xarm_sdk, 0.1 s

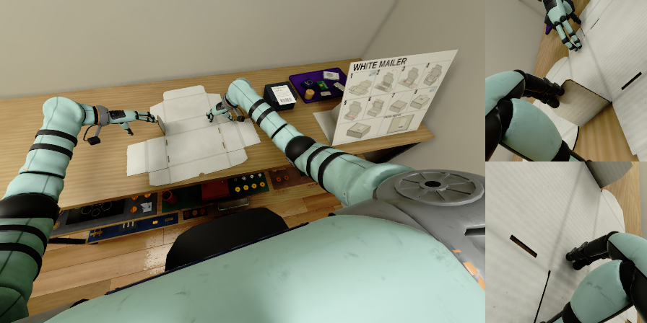R 593 -90 866, 22 -15 -96, 33 94 -7, 81, tips 13 -11 103, 18 89 104, 4 89 105. L 596 220 916, 20 -17 -96, -21 96 -21, 81, tips 13 11 103, 19 -94 102, 4 -89 105. Base. Head -17 58. Camera 87 -20 1416, 44 -16 -88, -30 -95 2
right.set_servo_cartesian([592.6, -90.2, 866.1, -176.0, 14.9, 161.7])
right.set_gripper_position(850)
right.move_thumb(12.7, -10.5, 103.3)
right.move_index(18.0, 89.4, 104.1)
right.move_middle(3.7, 88.8, 105.1)
left.set_servo_cartesian([596.4, 219.8, 916.5, -167.8, 9.3, -165.6])
left.set_gripper_position(850)
left.move_thumb(12.8, 10.5, 103.2)
left.move_index(19.1, -94.3, 102.1)
left.move_middle(4.0, -89.3, 105.3)
base.move(0.0, 0.0, 0.0)
head.move(-17.3, 58.4)

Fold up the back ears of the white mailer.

right.set_servo_cartesian([593.2, -90.7, 857.8, -174.2, 14.6, 161.9])
right.move_thumb(12.6, -10.3, 103.3)
right.move_index(19.3, 91.6, 103.7)
right.move_middle(3.7, 93.4, 105.2)
left.set_servo_cartesian([598.4, 188.8, 906.3, -171.3, 10.4, -166.9])
left.move_thumb(12.8, 10.3, 103.3)
left.move_index(19.0, -93.9, 102.3)
left.move_middle(4.0, -89.2, 105.3)
base.move(0.0, 0.1, 0.0)
